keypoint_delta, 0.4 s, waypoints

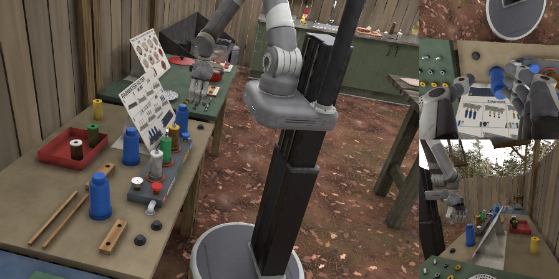R 26 611 1530, 0 100 1, -19 1 -98, 62, tips 0 -44 176, 30 41 178, 0 42 178, -30 41 178. Base. Camera 813, 6 48 87, 99 -12 0

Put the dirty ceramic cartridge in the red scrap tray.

R444488363502501504500501495t500499500i500501500m500500500 B500500500
